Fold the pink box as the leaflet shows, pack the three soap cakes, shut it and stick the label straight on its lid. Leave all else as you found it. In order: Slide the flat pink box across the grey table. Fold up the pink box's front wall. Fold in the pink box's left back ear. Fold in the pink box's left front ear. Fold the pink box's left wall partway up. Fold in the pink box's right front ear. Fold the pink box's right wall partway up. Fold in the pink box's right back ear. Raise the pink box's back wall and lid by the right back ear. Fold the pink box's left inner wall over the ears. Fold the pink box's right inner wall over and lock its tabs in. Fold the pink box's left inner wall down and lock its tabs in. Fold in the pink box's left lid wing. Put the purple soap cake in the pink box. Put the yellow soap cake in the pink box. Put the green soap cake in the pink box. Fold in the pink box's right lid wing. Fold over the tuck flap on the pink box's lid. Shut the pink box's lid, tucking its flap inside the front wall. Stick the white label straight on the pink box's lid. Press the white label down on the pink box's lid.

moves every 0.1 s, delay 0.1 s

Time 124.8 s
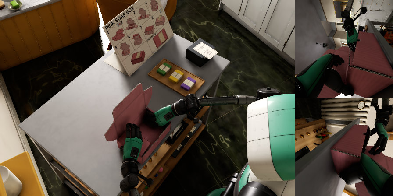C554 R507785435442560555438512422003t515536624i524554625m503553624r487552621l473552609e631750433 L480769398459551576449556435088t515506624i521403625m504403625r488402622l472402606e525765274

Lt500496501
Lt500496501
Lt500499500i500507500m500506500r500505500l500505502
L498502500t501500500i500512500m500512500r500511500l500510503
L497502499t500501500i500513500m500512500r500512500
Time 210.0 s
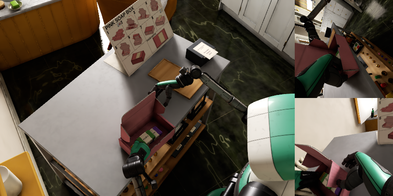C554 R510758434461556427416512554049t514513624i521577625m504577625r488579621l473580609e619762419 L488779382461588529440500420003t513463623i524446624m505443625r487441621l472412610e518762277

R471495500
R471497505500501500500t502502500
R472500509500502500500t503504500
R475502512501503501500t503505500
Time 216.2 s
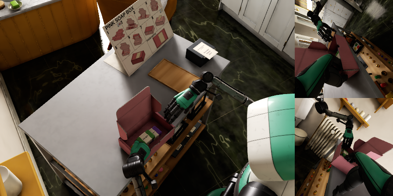C554 R537776430469594483432466436096t515488623i521608623m504607625r488607621l472605602e636762420 L488779382461588529440500420003t513463623i524446624m505443625r487441621l472412610e518762277

R497506502 L499512499
R495506504500498499500 L499511499
R492505506500497499500i499497501m500497501 L498511499
R490505508501496499500i499496501 L498511500
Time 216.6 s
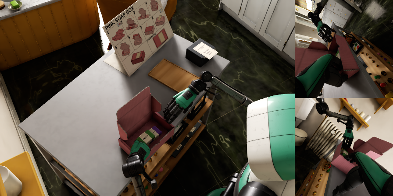C554 R536777431468593482434464434096t515488623i522608623m504609624r488607621l472605602e634762420 L488779382462588528440500420003t513463623i524446624m505443625r487441621l472412610e518762278

R489504510501496499500
R488504511501496498500i498495502m499496502 L498511500
R488504510501496498500i498495502 L497511500
R490504509501497498500i498494502
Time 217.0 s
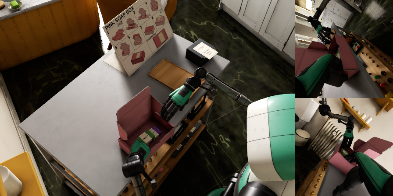C554 R532777434470593480439465429096t515488623i522608623m505608625r488607621l472605602e627760423 L488779382462588528440500420003t514463623i524446624m505443625r487441621l472412610e518762278

R491505507501498499500i498494502m499495501 L497511500
R494505505i498494502
R496505503501500498500m499495501
Ri498494502
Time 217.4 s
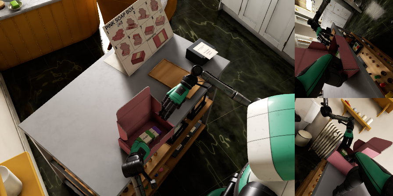C554 R530777436470593479441464427096t515488623i521607624m505607625r488607621l472605602e624759424 L488779382462588528440500420003t514463623i524446624m505443625r487441621l472412610e518762278

Rm498495501
L497511501
R498507503 L497509501
R498509503i498494502 L497508500
R497511503m499495500 L497505501
R496513503501501498500 L497503501
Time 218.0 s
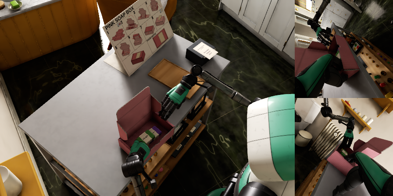C554 R530777436470593478442464427096t515488623i521607624m504607625r488607621l472605602e624759424 L488779382462588528440499420003t514463623i524446624m505443625r487441621l472412610e518761278

R493512506501499498500
R489512509502497497500i499491503 L498503501
R486511511502496497500i499490503m499493502 L498503501
R485510512502495496500m499492502 L497503501
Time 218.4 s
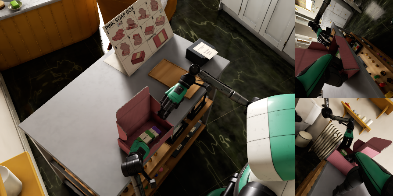C554 R527778438470592476445462425096t515488623i521609623m504608624r488607621l472605602e618756426 L488779382462588527440499420004t514463623i524445625m505443625r487442621l472412610e517761279

R486510511503496496500i499488504
R488510509503497496500m498491502 Li495517492
R492510506503499497500i498487504
Ri498486504m498490502 Lt504466482i497518491
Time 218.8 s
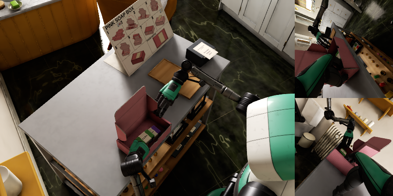C554 R523777441472592474451462422096t515488623i522609623m504608624r488607621l472605602e611753428 L487779382462589527440499420004t515462623i522444625m505443625r487442621l472412610e517761279

Rm499491502 Li502520490
Ri498486504m499491503
Ri499486504m499491503
Ri499485504 Li497518491m500512494
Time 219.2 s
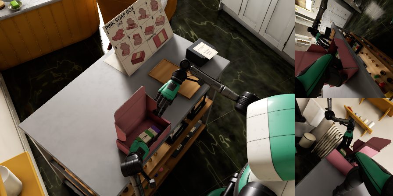C554 R522777441472592474452462421096t515488623i521608623m504607625r488607621l472605602e610752428 L487779382462588528440499420003t514462623i522444625m505443625r487442621l472412610e517761279

Rm499490502
Ri498485504
Ri498485504m499490502 Lt506467483i504521490
Ri498485504
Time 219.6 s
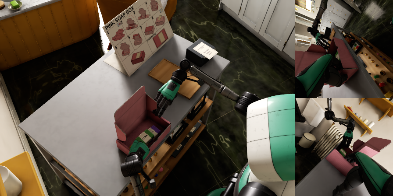C554 R522777441471592473452462421096t515488623i521607624m504607625r488607622l472605602e610752428 L487779382463589527439499420003t513462623i518444624m504443625r487442621l472412610e517761279

Ri498484504
hold
Ri499484504
hold
Rm500490502
Lt505468483i502521490
hold
hold
Rm499490501r499501500 Lt504468483i500519491
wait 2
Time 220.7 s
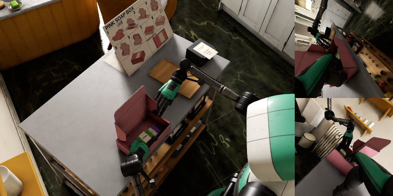C554 R522777441471592473452462421096t515488623i521607624m504606625r487607622l472605602e610752428 L487779382463589527439499420003t513462623i519444625m504443625r487442621l472412610e517761279

Li501520490
hold
hold
Rm499491502
hold
Ri498485504
hold
Lt503468484r500502499
hold
hold
Rm500491502
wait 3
R500510503 Lt501483493i501511496m500506497r500501500
R500508503502501497500 Lt500501500i500501500m500501500r500501500l500499500
R501504503 L498501502i500499500m500499500r500499500
R502500503501501498500 L499500501t500501500i499499500m500499500r500498500l500498499
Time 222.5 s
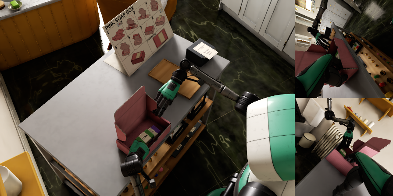C554 R522777441471592473452462421096t515488623i521607624m504606625r487607622l472605602e610752428 L487779382463589527440499420005t513463623i519443625m504442625r487441621l472412610e517761279

R505498501501502499500i499486503 L500496499t500501500i500498500m500498500r500497500l500497499
R508496496501503499500 L503490498t500502500i500498500m500497500r500497500
R514495490502507498500i501495500m500496500 L507479495t501509500i500491499m500490499r500495500l500492497
R518494486502509498500i501509498m500499500 L509471492501499500500t501514501i501486500m500487499r500489500
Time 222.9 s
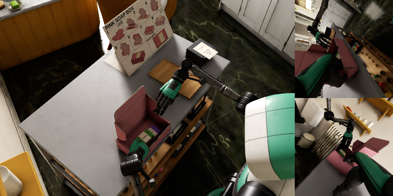C554 R524775440471592474449463423093t515488623i520592627m504599627r487607622l472605602e616755427 L488776381463589527440499420011t513465623i519440625m504439626r487438621l471409609e516760278

R518495486501509498500i501513497m500506498 L505466490502494497500t502512501i502489501l501495498
R513498489501507498500m500507499 L498464488503488494500i502494501m500495500r500492500l501496498
R507501494500504499500i501506499m500506499 L487461487504481490500l501498499
R502503498 L479459487506475486500l501500500e497498505
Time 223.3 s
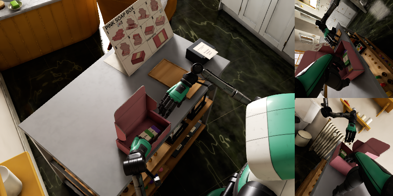C554 R531774435471594480439466429096t515488623i521604624m504604626r487607622l472605602e626759424 L489761377465590526450505414036t515478624i521428626m504427625r487427621l472402606e514758276

R500504500500500500500 L478456495508472485500l500501501
R500503500 L481454504508471485500l500503501
R500503500 L485451515507471486500l500503501
R500503500 L488450523507471486500l500503501
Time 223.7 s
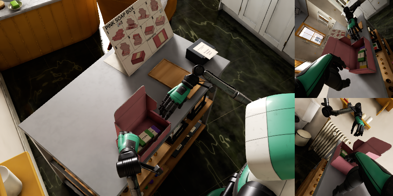C554 R531775435471594480438466429096t515488623i521606624m504606626r487607622l472605602e626759424 L480742375475594523492522403036t515479624i521427626m504427625r487427621l472404607e510756286

L490450528508471486500l501504502
R501502500 L492453530508471486500l500504502
R501502500 L499463537507473487500l500504502
R500502500 L506475547506476488500l500503501
